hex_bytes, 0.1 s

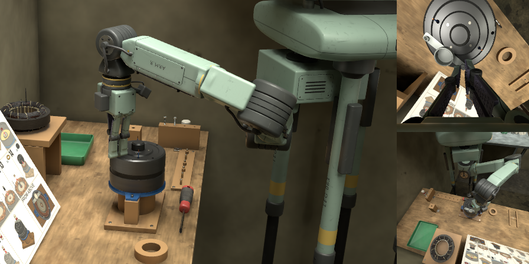R -153 586 1387, 0 100 0, 60 0 -80, 8. Base. Camera 768, 2 36 93, 100 -6 0

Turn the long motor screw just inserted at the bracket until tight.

800800800802805829FFF800800800
